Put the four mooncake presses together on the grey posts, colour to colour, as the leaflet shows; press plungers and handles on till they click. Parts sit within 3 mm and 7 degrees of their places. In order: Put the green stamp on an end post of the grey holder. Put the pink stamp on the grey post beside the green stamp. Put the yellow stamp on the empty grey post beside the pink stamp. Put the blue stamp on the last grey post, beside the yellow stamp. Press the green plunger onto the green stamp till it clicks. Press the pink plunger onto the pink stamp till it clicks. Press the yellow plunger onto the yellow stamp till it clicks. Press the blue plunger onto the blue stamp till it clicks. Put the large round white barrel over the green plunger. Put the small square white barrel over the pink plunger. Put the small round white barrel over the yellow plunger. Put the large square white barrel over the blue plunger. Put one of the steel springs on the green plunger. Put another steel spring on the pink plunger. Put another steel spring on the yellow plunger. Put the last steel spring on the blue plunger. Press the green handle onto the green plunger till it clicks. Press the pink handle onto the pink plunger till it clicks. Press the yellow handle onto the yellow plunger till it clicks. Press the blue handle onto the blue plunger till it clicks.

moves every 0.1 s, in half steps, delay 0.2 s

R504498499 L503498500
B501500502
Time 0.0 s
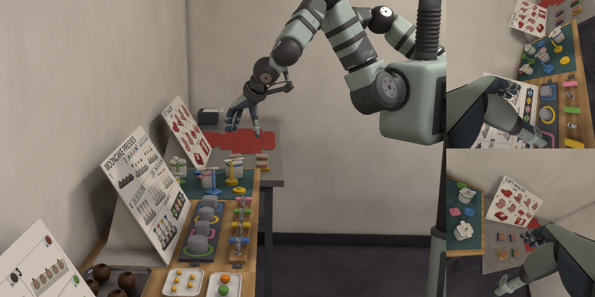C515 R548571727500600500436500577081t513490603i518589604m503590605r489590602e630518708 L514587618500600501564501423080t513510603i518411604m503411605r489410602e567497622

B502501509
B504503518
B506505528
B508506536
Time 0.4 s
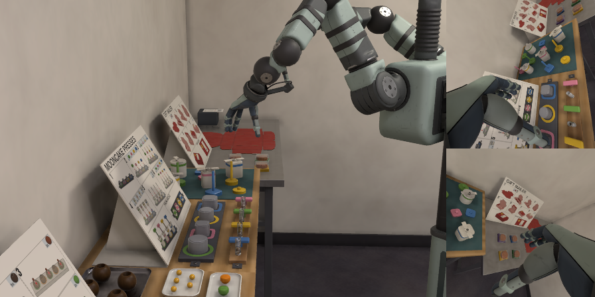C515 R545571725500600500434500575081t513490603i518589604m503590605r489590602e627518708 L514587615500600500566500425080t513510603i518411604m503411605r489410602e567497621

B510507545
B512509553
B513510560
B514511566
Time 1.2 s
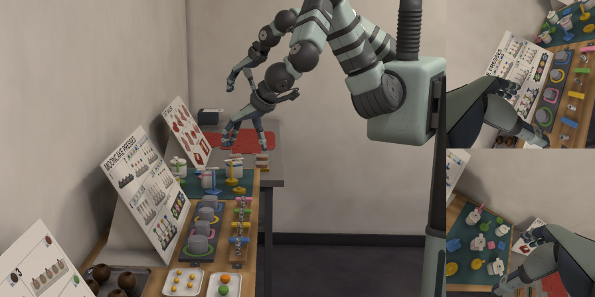C515 R506571682500600500412500548081t513490603i518589604m503590605r489590602e592518697 L515587569500600501588500452080t513510603i518411604m503411605r489410602e563497595

B519515585
L506498501 B519515586
B518515585
B518514584
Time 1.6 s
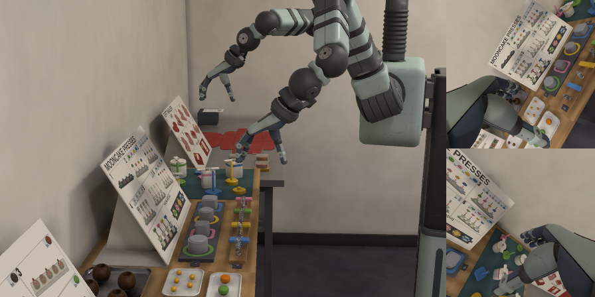C515 R490571651500600500404500528081t513490603i518589604m503590605r489590602e569518681 L524588542500600501596500472080t513510603i518411604m503411605r489410602e565497575

B517514581
B517513578
B516512574
B515511569
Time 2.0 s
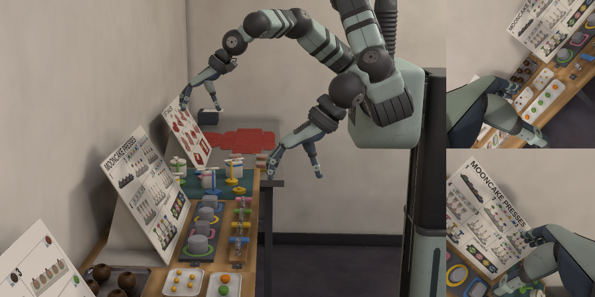C515 R481571609500600500400500502081t513490603i518589604m503590605r489590602e551518662 L542588513499600500600501498080t513510603i518411604m503411605r489410602e572497558

B513511562
B512509555
B510508548
B509506539
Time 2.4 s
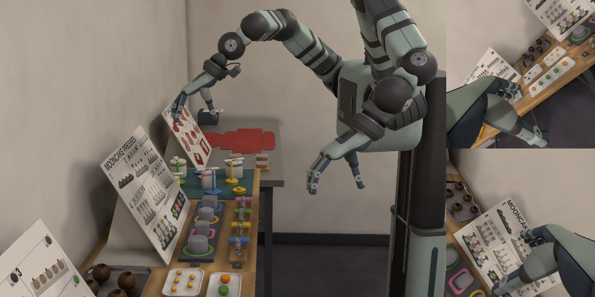C515 R481571584500600500401500486081t513490603i518589604m503590605r489590602e540518644 L557588498499600500599500514080t513510603i518411604m503411605r489410602e581497545

B507505530
B505503521
B503502512
hold
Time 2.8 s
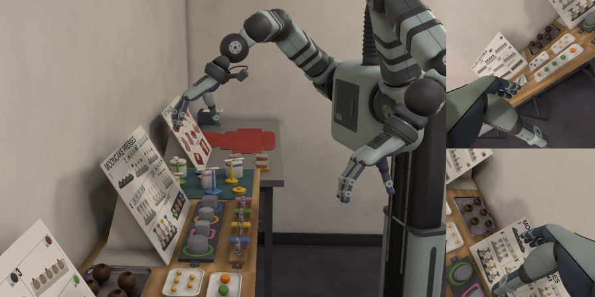C515 R483571569500600500403500477081t513490603i518589604m503590605r489590602e536518634 L566588490499600500597501523080t513510603i518411604m503411605r489410602e586497540

hold
hold
hold
hold
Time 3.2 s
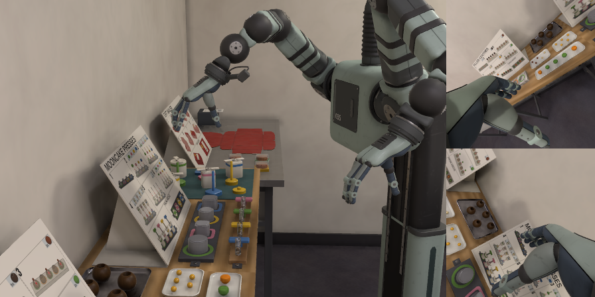C515 R483571568500600500403500476081t513490603i518589604m503590605r489590602e536518633 L567587490499600500597500524080t513510603i518411604m503411605r489410602e586497539

hold
Rr500499500
Ri501500500r500485501
Ri502500500m501500500r501459492
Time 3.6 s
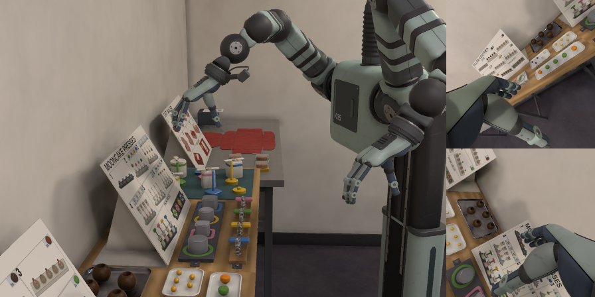C515 R483571567500600500403500476081t513490603i518589604m503590605r489590602e536518633 L567588490499600500597500524080t513510603i518411604m503411605r489410602e586497539

Rm502500500r502448467
Rr502464457
Rr502486467
hold
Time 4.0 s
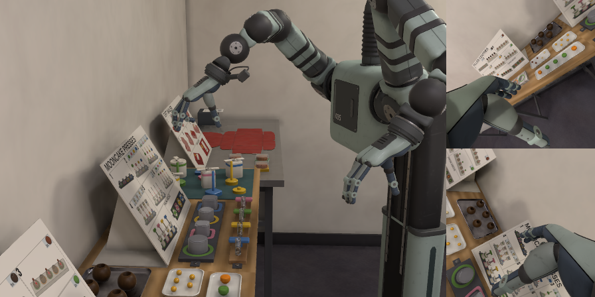C515 R483571568500600500403500476081t513490603i520589604m505590605r491535573e536518633 L567588490499600500597500524080t513510603i518411604m503411605r489410602e586497539

Rr500499494
R502498506t500501500m500499500r500500496
R498500520500502500500
R492500538500506500500i500496501m500499500
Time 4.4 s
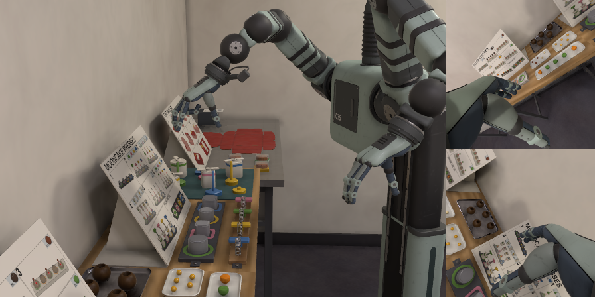C515 R483571568500600500403500476081t513490603i520589604m505589605r492533557e536518633 L567588490499600500597500524080t513510603i518411604m503411605r489410602e586497539

R484506562498510501500t500503501i500493501m500496500e486484545
R479512585498512501500t500507501i500493501m500492500e481480562
R476518600500514500500t500509501i500495500m500490500
R474522607500516500500i500496500m500495500e483486574
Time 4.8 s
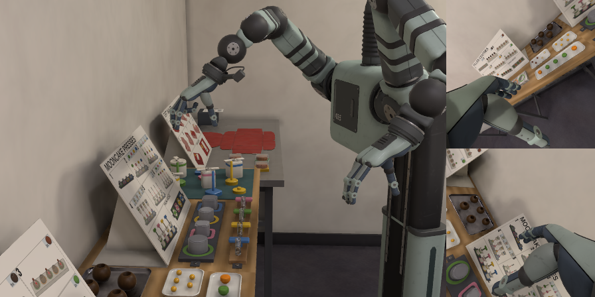C515 R480573579499600499402499482077t513493604i520582605m505585605r492534556e533515643 L567588490499600500597500524080t513510603i518411604m503411605r489410602e586497539

R472524608500516500500t500501500i500501500m500499500e487488573
R473524610500516500500t500511501i500495501m500495500r500500499
R474524607501516502500t500501500i500499500m500499500r499500500
R474526607501516502500t500506500i500498500m500497500
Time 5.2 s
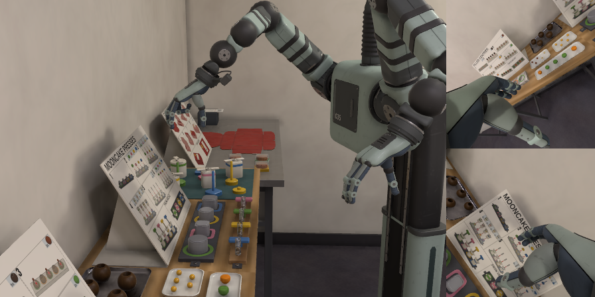C515 R473579603499600499400499494061t513504605i520578606m505577605r492534555e529512659 L567588490499600500597500524080t513510603i518411604m503411605r489410602e586497539

R471528609498516501500t501518499i500492500m500490499r500500498
R472528611498516501500t500497500i500500499m500501500r501500500
R472530608501516502500e489522569
R474528607501516502500m500506500r500500501
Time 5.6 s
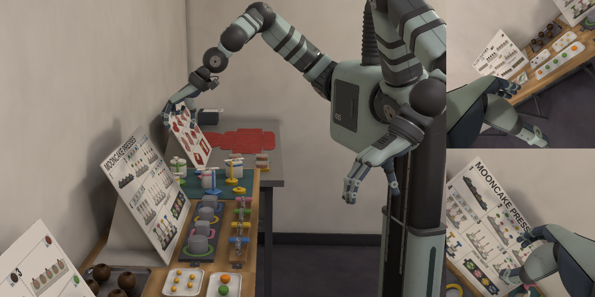C515 R467585625498600499400498506053t513509605i520574605m505574605r492533555e527514675 L567587490499600500597500524080t513510603i518411604m503411605r489410602e586497539

R474532607500516500500t500495499i500502500
R472530605500516500500
R472534605501516502500
R474536604501516502500
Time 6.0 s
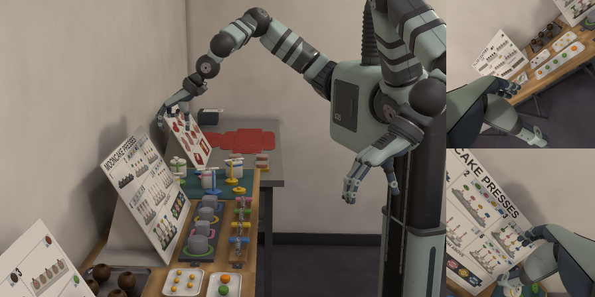C515 R461590644498600500401498516064t513501605i520578605m505578605r492534555e526519688 L567587490499600500597500524080t513510603i518411604m503411605r489410602e586497539

R473542602500514503500
R473546600500514503500e498540551
R475550598500514500500e497544547
R478554596500514500500
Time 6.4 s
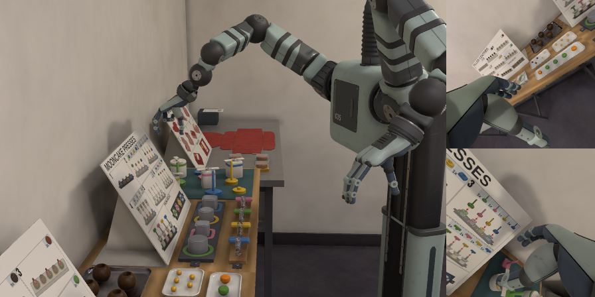C515 R455599665496600500404496526064t513501604i520578605m505578605r492534555e526525700 L567587490499600500597500524080t513510603i518411604m503411605r489410602e586497539

R476556594501516502500
R476556594500516503500
R476558594500514503500
R476558594501514502500
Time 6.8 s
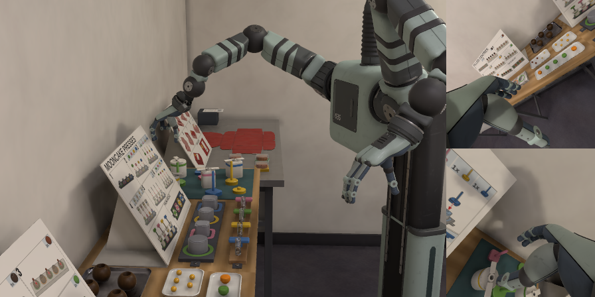C515 R449611685496600501407496537064t513501604i520578605m505578605r492534555e526533707 L567587490499600500597500524080t513510603i518411604m503411605r489410602e586497539

R475558593501514502500
R475558593501514502500
R477560591500514503500
R478560587500512503500
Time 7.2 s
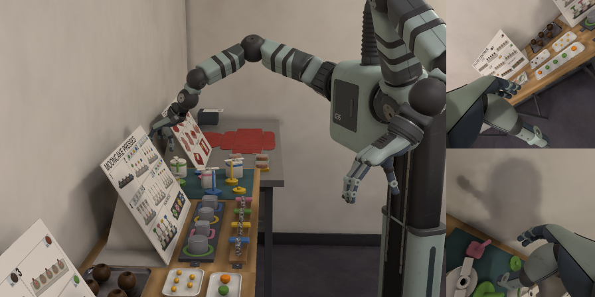C515 R444624705496600502411496546064t513501604i520578605m505578605r492534555e525542711 L567587490499600500597500524080t513510603i518411604m503411605r489410602e586497539

R479564582501512502500
R480566573501512502500
R485562561501510502500
R488550549501508502500
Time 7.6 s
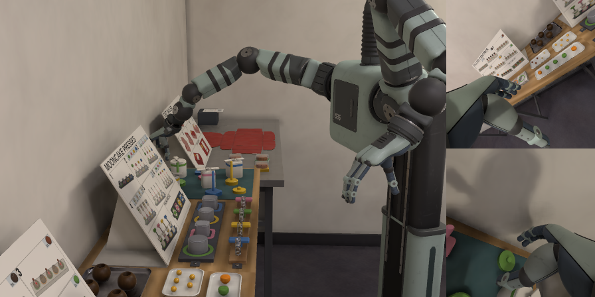C515 R439637722496600503416495554064t513501604i520578605m505578605r492534555e521553709 L567587490499600500597501524080t513510603i518411604m503411605r489410602e586497539

R492536535
R496524524498504501500
R502512512
R501504502
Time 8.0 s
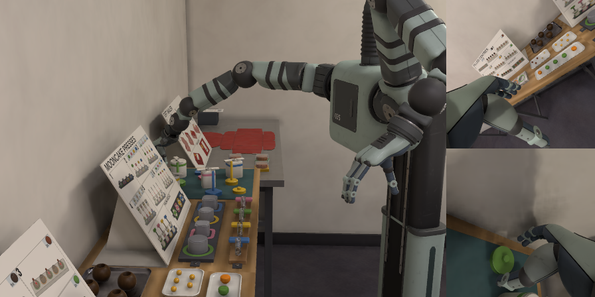C515 R436646731496600503418495557064t513501604i520578605m505578605r492534555e519562706 L567587490500600500597500524080t513510603i518411604m503411605r489410602e586497539

hold
hold
hold
hold
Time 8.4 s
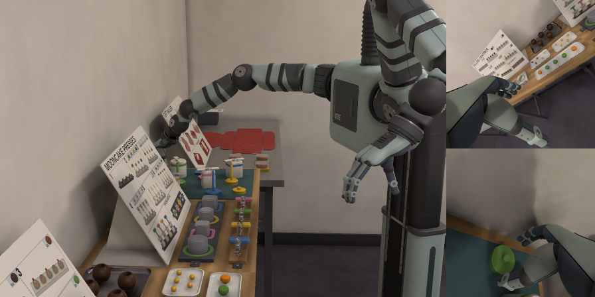C515 R436647731495600503419495558064t513501604i520578605m505578605r492534555e518563706 L567587490499600500597500524080t513510603i518411604m503411605r489410602e586497539

R504496499
R506494501
R506496501
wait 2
R502508499
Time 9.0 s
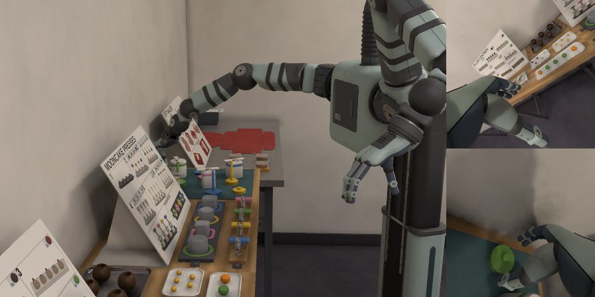C515 R437647731495600503419495558064t513501604i520578605m505578605r492534555e519562706 L567587490499600500597500524080t513510603i518411604m503411605r489410602e586497539

R500520497
R500530497
R499530498501498502500
R502526499
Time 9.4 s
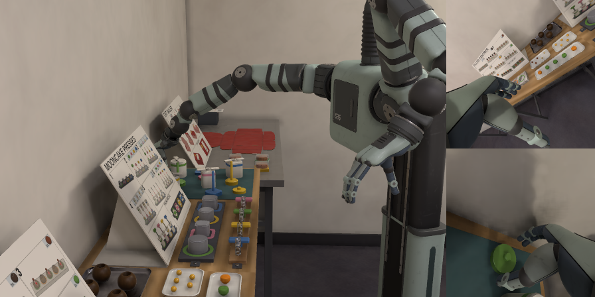C515 R436650731496600503419495558064t513501604i520578605m505578605r492534555e518566704 L567587490499600500597500524080t513510603i518411604m503411605r489410602e586497539

R503518500
R503508500
Rt500501500
hold
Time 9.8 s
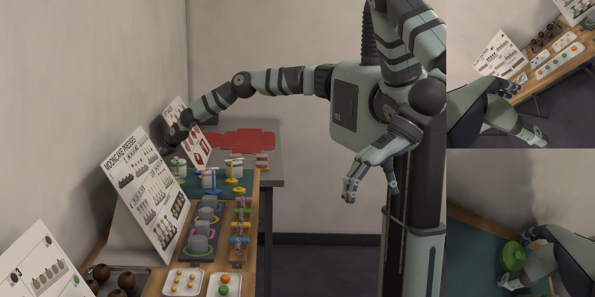C515 R436654731495600503418494557065t513500604i520578605m505578605r492534555e517569703 L567587490500600500597500524080t513510603i518411604m503411605r489410602e586497539

Rt500503500i500498500m500498500
Rt500506500i500494500m500495500
Rm500495500
Rt500507500i500494500m500495500
Rt501507500i500495500m500495500
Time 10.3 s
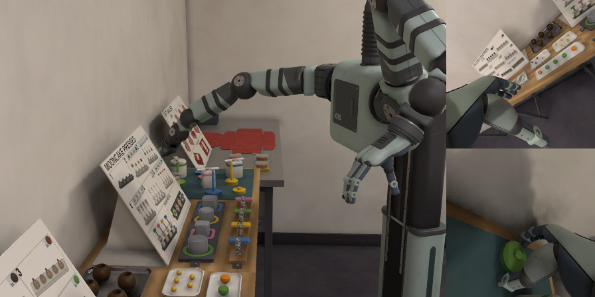C515 R436654730495600503418494557059t512501604i520573605m505574605r492534555e517570703 L567587490499600500597500524080t513510603i518411604m503411605r489410602e586497539

Rt501507500i500495500m500495500
Rt501507500i500495500m500495500
Rt500507500i500495500m500495500
Rt500507500i500495500m500495500
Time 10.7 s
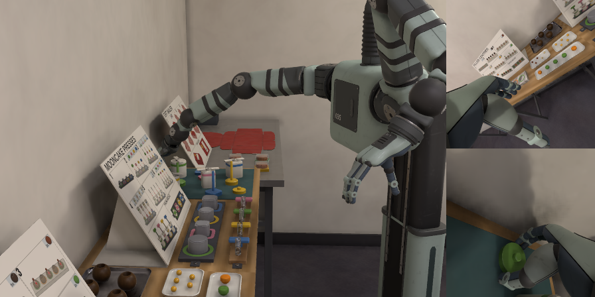C515 R436654730495600503418494557049t512505604i520566605m505567605r492534555e517570703 L567587490499600500597500524080t513510603i518411604m503411605r489410602e586497539

Rt500502501i500495500m500498500
Rt501507501i500499500
Rt501514500i500497500m500496499r500500498
Rt502522498i499494499m500493498
Ri499493499r500500497
R504500502i499492498m500492498
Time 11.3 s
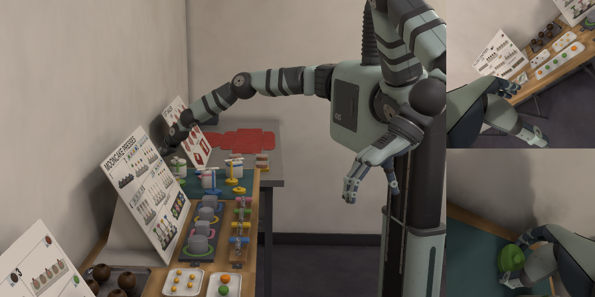C515 R436654730495600503418494557046t512506605i520564605m505565605r492534554e517570703 L567587490499600500597500524080t513510603i518411604m503411605r489410602e586497539

R504486499r500500498
R509466495t501520498r500500498
R517438483500498500500r500500498
R530420467500494500500e525426544
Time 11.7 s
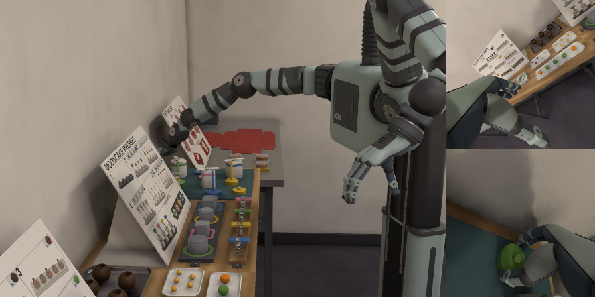C515 R436653730495600503418494557045t513507604i520564605m505565605r492534552e518566705 L567587490500600500597500524080t513510603i518411604m503411605r489410602e586497539

R542412453500492500500i499491499r500500498
R548416442500490500500
R552422434500490500500
R558432429502488499500m500491498r500501499
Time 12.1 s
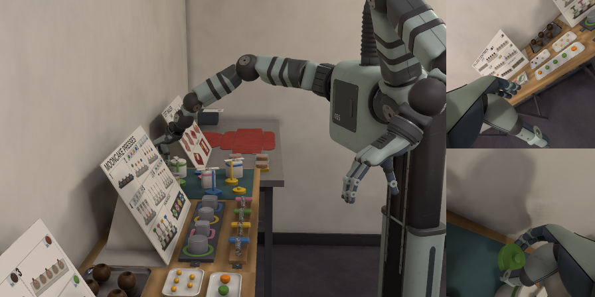C515 R443637723495600503416494554045t513507605i520564605m505565605r492534549e525550715 L567587490499600500597501524080t513510603i518411604m503411605r489410602e586497539

R563450422500488497500
R568468416499486498500
R570484412499486498500e516486510
R571494411499486498500r500501499
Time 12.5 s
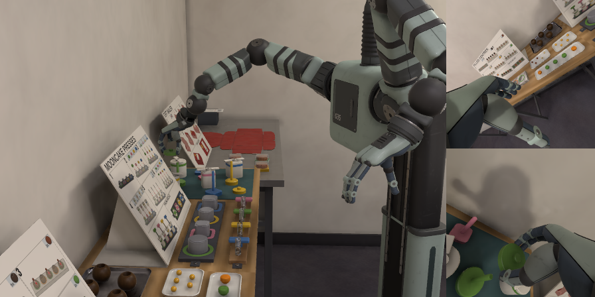C515 R454625707495600503411494546045t513507605i520564605m505565605r492535548e533541720 L567587490500600500597500524080t513510603i518411604m503411605r489410602e586497539

R571500411500486500500
R572502408500484500500
R569502407499484498500
R565504406500486497500
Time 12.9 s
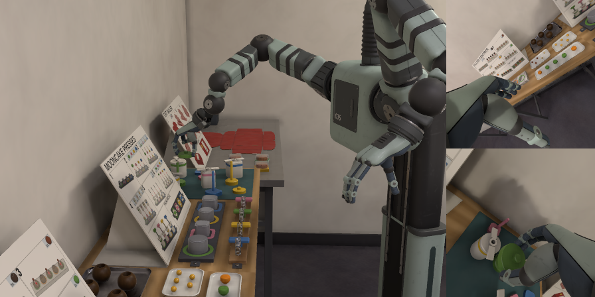C515 R469624689494600502407494536045t513507605i520564605m505565605r492535547e533539718 L567587490500600500597500524080t513510603i518411604m503411605r489410602e586497539

R557506402502486499500e452480428
R547506397500484500500
R536508393499484498500
R524508390499486498500
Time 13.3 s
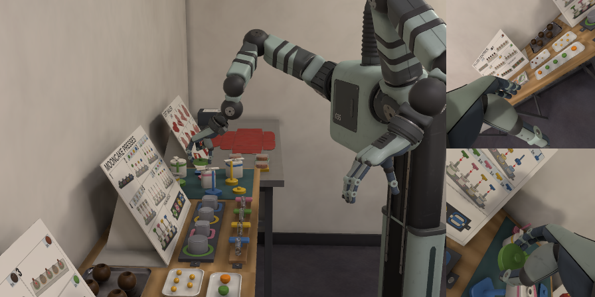C515 R482625666494600501403494524045t513507605i520564605m505565605r492536547e524534705 L567587490500600500597500524080t513510603i518411604m503411605r489410602e586497539

R513508389500486500500
R504510388500486500500
R501510388500484500500e477514402
R498512388499484498500
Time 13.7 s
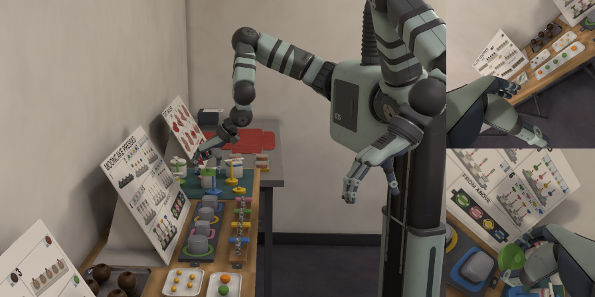C515 R485627645494600501401494516045t513507605i520564605m505565605r492536547e516532681 L567588490500600500597500524080t513510603i518411604m503411605r489410602e586497539

R495512390498484501500
R495514390498486501500t500519497r500501500
R495514390498486501500
R495514390500486500500
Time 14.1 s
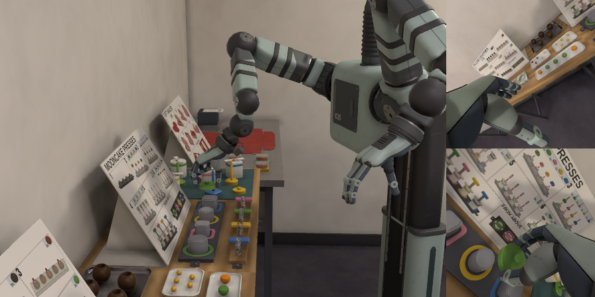C515 R484630622494600500400494505045t513507605i520564605m505565605r492536547e514536662 L567587490499600500597500524080t513510603i518411604m503411605r489410602e586497539

R494516391500484500500e508534424
R495516390498484501500e510538427
R495516396498486501500
R496516400498486501500
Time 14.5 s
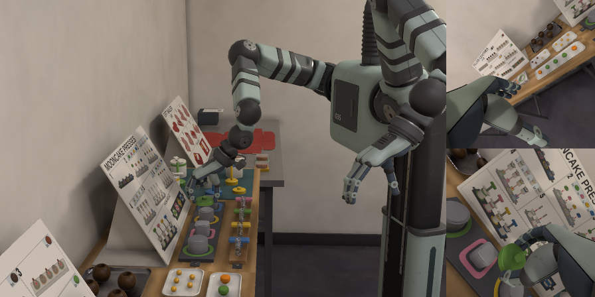C515 R483633598495600500400495494045t512507604i520564605m505566605r492536547e516542645 L567588490499600500597500524080t513510603i518411604m503411605r489410602e586497539

R497522417498488501500
R499524436498490501500
R499522457
R500516474498496501500
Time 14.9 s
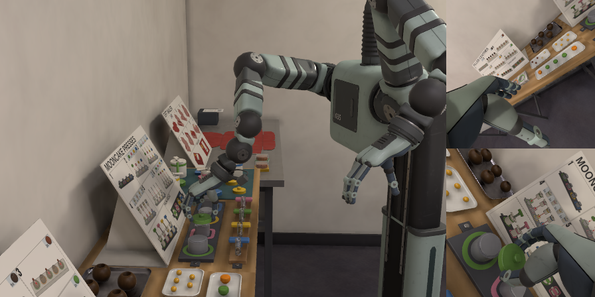C515 R482638577495600499401495484045t512507604i520564605m505566605r492536547e520550632 L567588490499600500597500524080t513510603i518411604m503411605r489410602e586497539

R501510489
hold
hold
hold
